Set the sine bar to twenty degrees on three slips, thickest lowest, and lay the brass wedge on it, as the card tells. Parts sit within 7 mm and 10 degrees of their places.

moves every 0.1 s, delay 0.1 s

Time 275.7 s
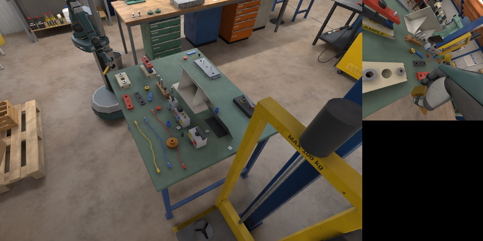C551 R341763614485596477584500445018t515530624i521563625m504564625e279658693

Rt503525491i500483494 B436503456
B440503458
B443502461
B447502465
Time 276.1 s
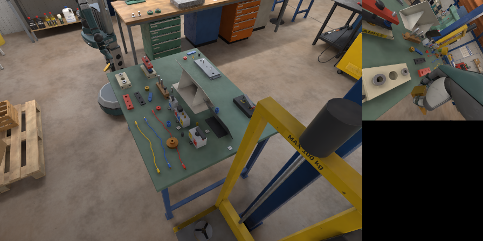C551 R341763625482596479575500434018t516530624i522563625m504564625e293658714

R500498500 B451502467
B456501470
B461501475
R500499500 B466501478
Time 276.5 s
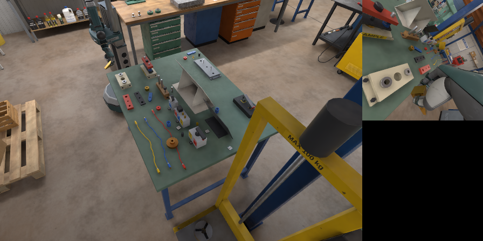C551 R342763632480596481568500427018t516530624i522563625m504564625e302658725

B471501480
B476500485
R499499500500500500500 B481500489
B487500492
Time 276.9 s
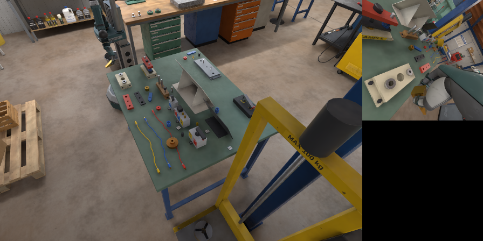C551 R343763636479596482564500424018t516530624i522563625m504564625e308658731

B493500494
B497500497
B495500497
B490500496
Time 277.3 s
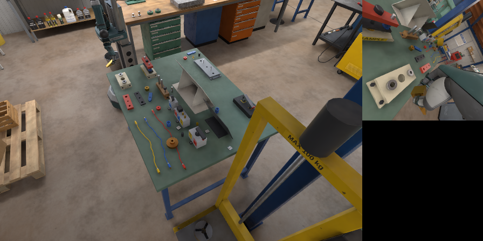C551 R344763637479596482564500423018t516530624i522563625m504564625e310658732

B484500496
B478500497
B472500497
B466500496
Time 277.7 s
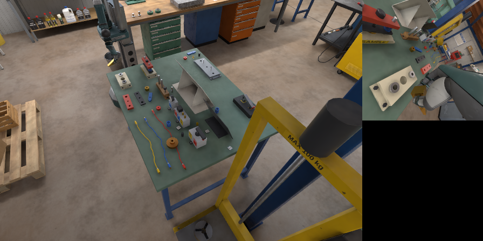C551 R348763640479596483563500422018t516530624i522563625m504564625e314658735

B461500495
R500498501 B456500494
B451500493
B447500492
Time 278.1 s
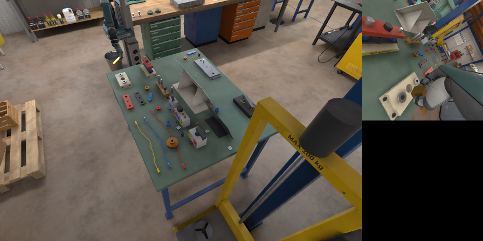C551 R360763649479596483561500421018t516530624i522563625m504564625e327658744

B443501490
B439501489
B435501489
B431501490
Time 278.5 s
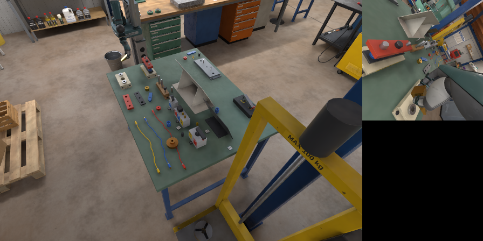C551 R376763660478596484559500419018t516530624i522563625m504564625e345658756

B429501489
B427501489
B426501488
B424501487
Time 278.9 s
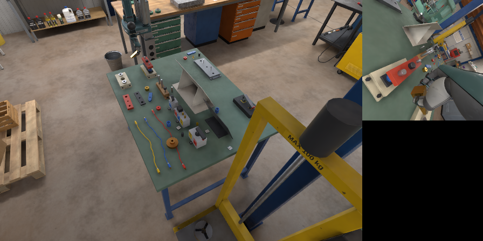C551 R400763676477596485556500417018t516530624i522563625m504564625e375658774

B423501488
B423501488
B424501488
B425501488
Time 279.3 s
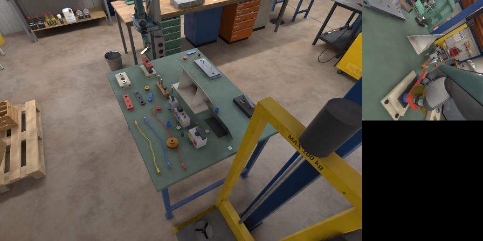C551 R420763688477596485553500415018t516530624i522563625m504564625e395658785

B425501488
B427501488
B429501489
B432500490
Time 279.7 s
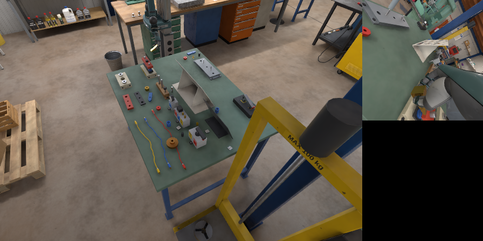C551 R445763702476596486549500413018t516530624i522563625m504564625e428658802

B434500490
B438500489
B442501489
B447500490
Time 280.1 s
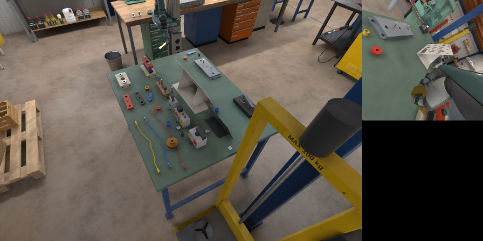C551 R463763710476596487547500412018t516530624i522563625m504564625e446658810

B451500492
B455500493
Rt502524491m500490495 B461500492
B466500494
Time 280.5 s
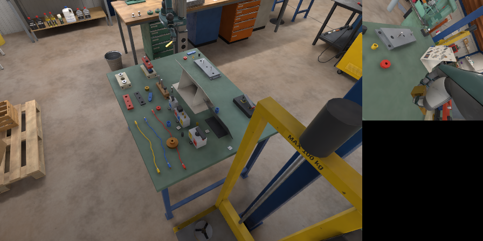C551 R478763718476596487545500411018t516530624i522563625m504564625e464658818

B472500495
B477500496
B483500496
B489500497
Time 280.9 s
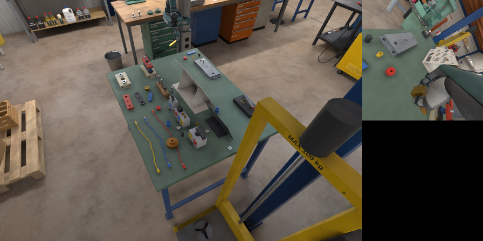C551 R486763721475596488544500410018t516530624i522563625m504563625e475658822

hold
B497500497
B493500492
B487500486
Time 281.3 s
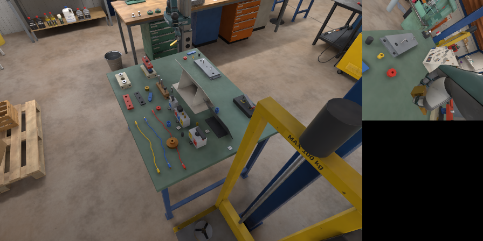C551 R487763722476596488543500410018t516530624i522563625m504563625e478658823

B481500481
B475501476
B469501470
R499499501 B463501466
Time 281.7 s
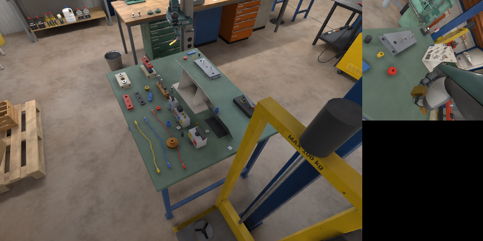C551 R486763725475596490537500407018t516530624i522563625m504563625e481658826

B458501462
B453502456
R499498500 B449502451
B445503447
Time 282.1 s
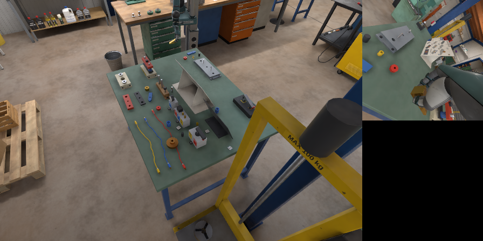C551 R485763731474596493526500403018t516530624i522563625m504563625e492658831

B441503443
R499499501 B437504440
B434504438
B431504435
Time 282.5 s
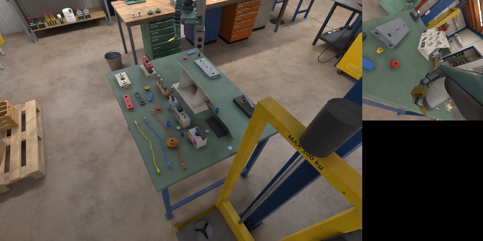C551 R484763741473596498507500400018t516530624i522563625m504563625e513658839

B428505432
B426505429
B425505429
B425505429
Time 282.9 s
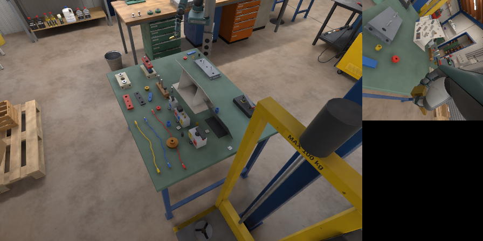C551 R486763751473596503489500401018t516530624i522563625m504563625e528658841

B423506427
B423506427
B423506429
B425505430
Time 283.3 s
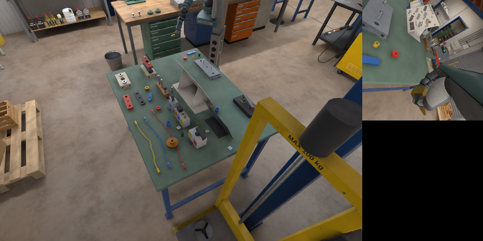C551 R491763762474596509465500406018t516530624i522563625m504563625e556658840

B426505431
B428505431
B430505433
B432505436
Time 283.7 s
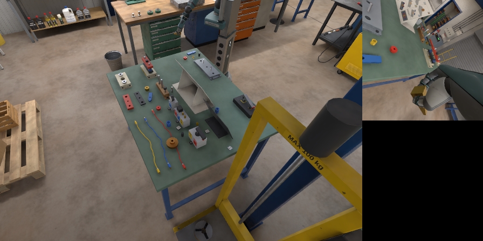C551 R497763771477596514447500415018t516530624i522563625m504563625e577658833

B435505439
B439504444
B443504449
B447503453
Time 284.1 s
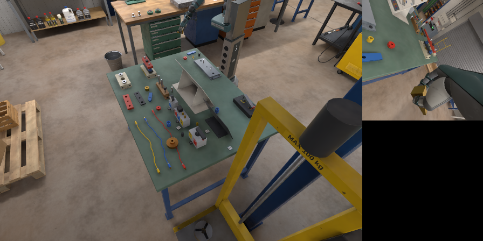C551 R502763777479596518434500425018t516530624i522563625m504563625e589658827

B451503457
Rm500492496 B456502462
B461502467
R500499501 B466501473
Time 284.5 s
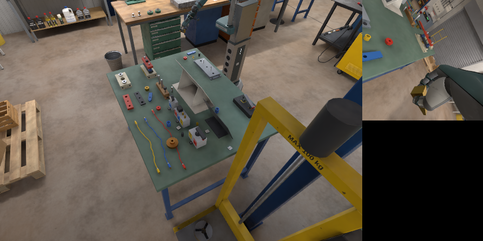C551 R508763782482596521424500434018t516530624i522563625m504563625e602658819

B472501478
R500498500 B478501483
R500498500 B484501487
B489500493
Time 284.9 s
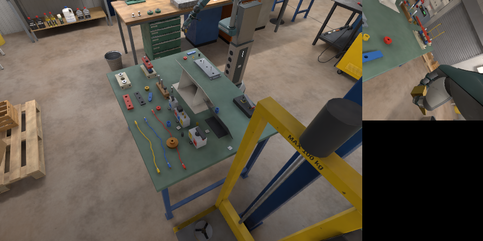C551 R511763783483596522420500440018t516530624i522563625m504563624e608658813

R500499501 B495500497
hold
hold
hold
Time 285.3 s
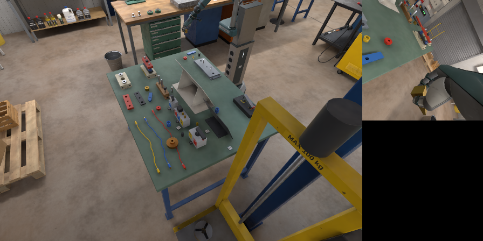C551 R512763782483596522420500440018t516530624i522563625m504563624e610658811

hold
hold
hold
hold
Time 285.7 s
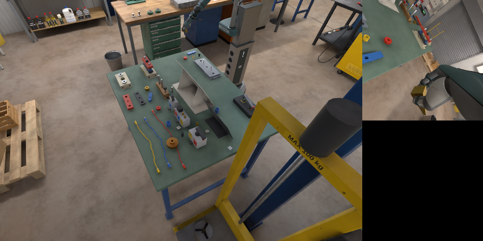C551 R512763782484596522420500441018t516530624i522563625m504563624e610658811

hold
hold
B499500500
B496500500
B492500500
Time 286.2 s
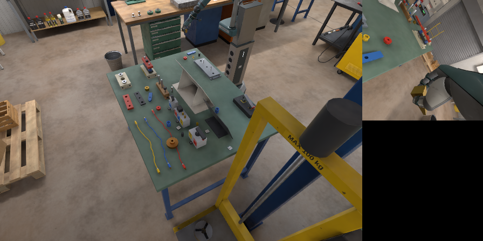C551 R512763782484596522419500441018t516530624i522563625m504563624e610658811

R501498499 B488500501
B485500502
B481500503
B477500503
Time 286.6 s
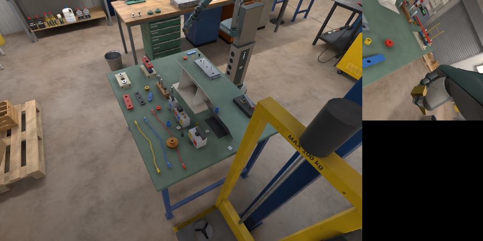C551 R515763778484596522419500441018t516530624i522563625m504563624e612658807

B474500503
B471500503
B467500503
B464499503
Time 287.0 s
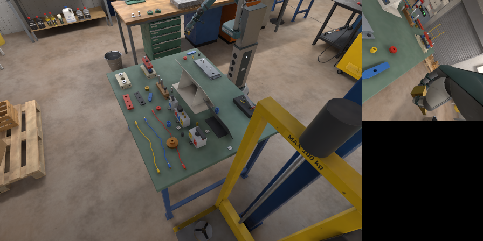C551 R520763769484596522419500441018t516530624i522563625m504563624e617658798

B461499503
B457499501
B454500500
B451500500
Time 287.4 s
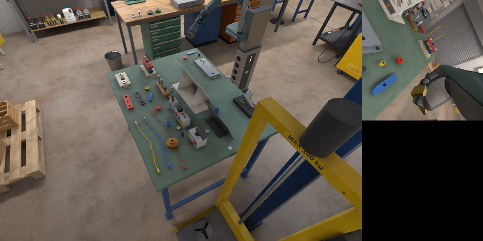C551 R530763751484596522419500441018t516530624i522563625m504563624e628658780

Rt501525491i498482493m501492497 B449499500
B446499500
B443500499
B440500498
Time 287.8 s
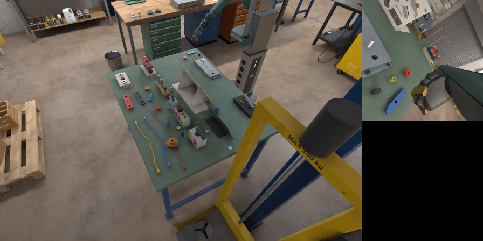C551 R540763734484596522419500441018t516530624i521563625m504563625e636658765

B438500499
B436500500
B434500499
B432500499
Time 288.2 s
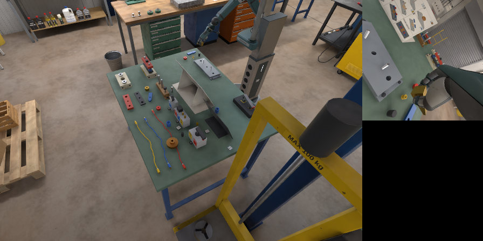C551 R553763712484596522419500441018t516530624i521563625m504563625e649658743

B430500499
B428500499
B427500499
B425500499
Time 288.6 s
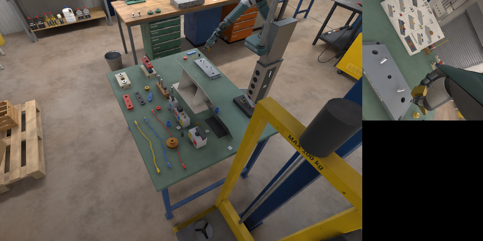C551 R568763687484596522419500441018t516530624i521563625m504563625e663658718

B424500499
B423500499
B423500500
R500499502 B421500500
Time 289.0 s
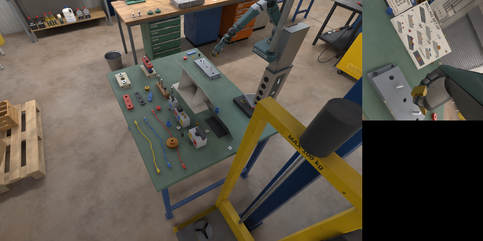C551 R583763659484596522419500441018t516530624i521563625m504563625e679658691

B421500499
B421500499
B421500499
B420500499
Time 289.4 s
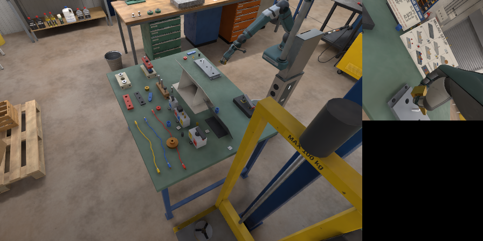C551 R602763627484596522419500442018t516530624i521563625m504563625e699658655

B420500499
B421500499
B422500499
B422500499
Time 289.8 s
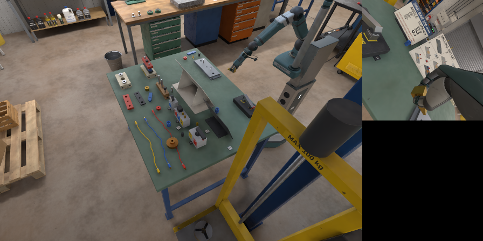C551 R616763602484596522419500442018t516530624i521563625m504563625e712658633

B423500499
B424500499
B425500499
B426500500
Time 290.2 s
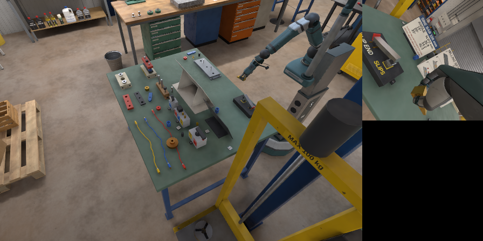C551 R632763574484596522419500442018t516530624i521563625m504563625e728658605

B428500500
B429500499
B431500499
Rt500524491m500492497 B433500499
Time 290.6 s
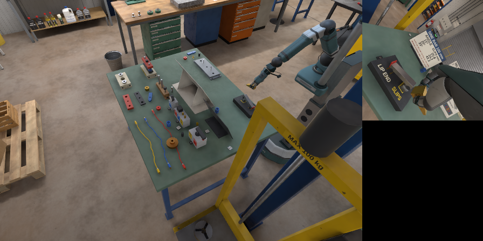C551 R647763548484596522418500442018t516530624i521563625m504563625e743658578

B436500499
B438500499
B440500500
B442500500
